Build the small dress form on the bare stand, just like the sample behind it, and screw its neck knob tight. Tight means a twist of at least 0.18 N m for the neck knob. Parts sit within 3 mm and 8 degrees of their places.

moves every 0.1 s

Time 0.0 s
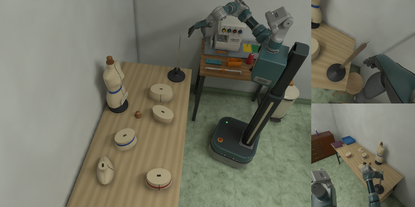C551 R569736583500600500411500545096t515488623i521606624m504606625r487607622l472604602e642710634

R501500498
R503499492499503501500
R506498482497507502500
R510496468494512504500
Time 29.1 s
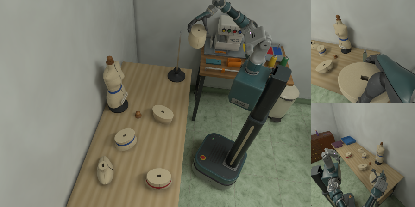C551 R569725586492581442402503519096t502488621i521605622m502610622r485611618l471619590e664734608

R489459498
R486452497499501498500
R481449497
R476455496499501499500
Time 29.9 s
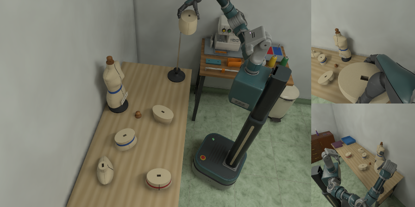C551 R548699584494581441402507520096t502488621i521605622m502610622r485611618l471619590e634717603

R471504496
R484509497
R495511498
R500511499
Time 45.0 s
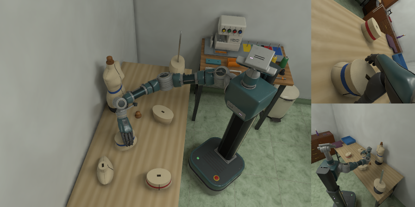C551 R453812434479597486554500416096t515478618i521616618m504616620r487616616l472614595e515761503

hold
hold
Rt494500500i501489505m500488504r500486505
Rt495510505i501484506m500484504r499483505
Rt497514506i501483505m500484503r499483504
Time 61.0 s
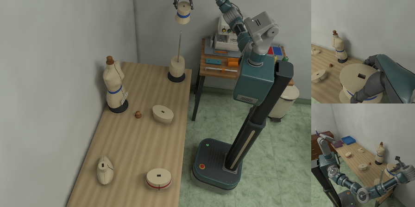C551 R544696610496582443400500507085t515494625i522594625m503594626r486590622l471614595e625705597

hold
R501511500
R499524502
R498539506
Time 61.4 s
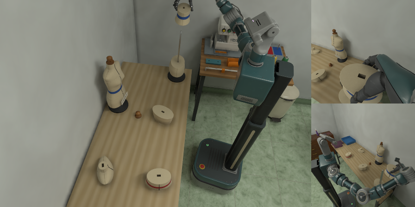C551 R544701611496582443400500507085t515494625i522594625m503594626r486590622l471614595e626707597

R498546507
R499548507
R499542506
R499531504
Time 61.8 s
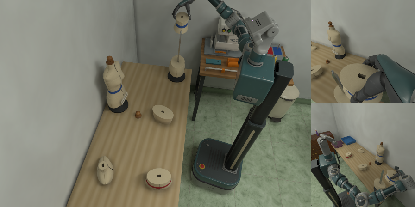C551 R543720614496582443400500507085t515494625i522594625m503594626r486590622l471614595e631714598

R499521502501501500500
R500510500
hold
hold
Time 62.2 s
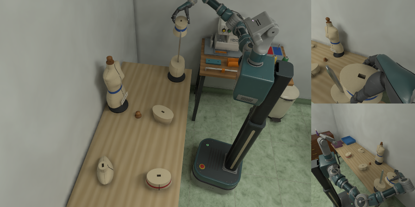C551 R543726615495583444400500508085t515494625i522594625m503594626r486590622l471614595e633716598

hold
R501498498
hold
R501498497
R501498497
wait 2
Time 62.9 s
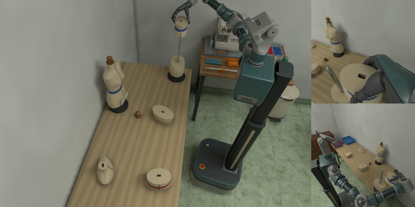C551 R543726615495583444400500508085t515494625i522594625m503594626r486590622l471614595e633716598

R500486496
R500472495499500500500e492490501
R500457493
R501451491500501500500
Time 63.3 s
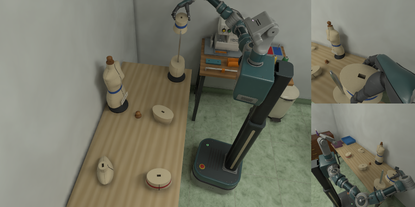C551 R543717614495582443400500508085t515494625i522594625m503594626r486590622l471614595e630713598

R500450482
R499456473
R498472461499500500500
R498487454
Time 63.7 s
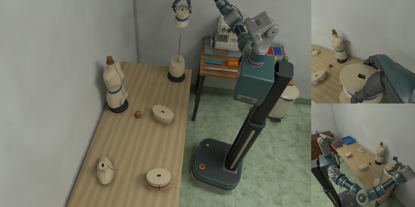C551 R542701607495582443400500509085t515494625i522594625m503594626r486590622l471614595e627708598

R498497451e516505501
R498499454
R498505466
R498510480
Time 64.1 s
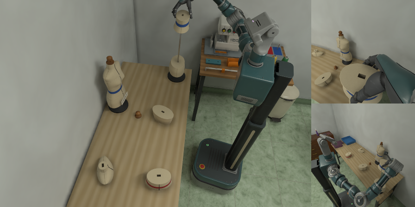C551 R541700587495582443400500509085t515494625i522594625m503594626r486590622l471614595e632710598

R500512492
R501511497
R501509498
R501508498
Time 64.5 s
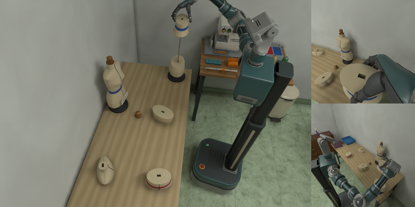C551 R540705586495582443400500509085t515494625i522594625m503594626r486590622l471614595e635712598

R501504498
R501501498
hold
hold
hold
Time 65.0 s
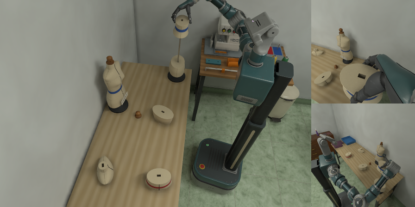C551 R540707585495582443400500509085t515494625i522594625m503594626r486590622l471614595e636712598

R501506499
R501514499
R501519499
R501520498
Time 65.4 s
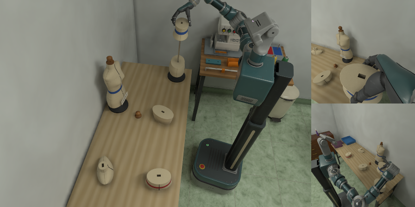C551 R540712586495582443400500509085t515494625i522594625m503594626r486590622l471614595e638714598

R501528498
R501538498
R501547499
R501551499
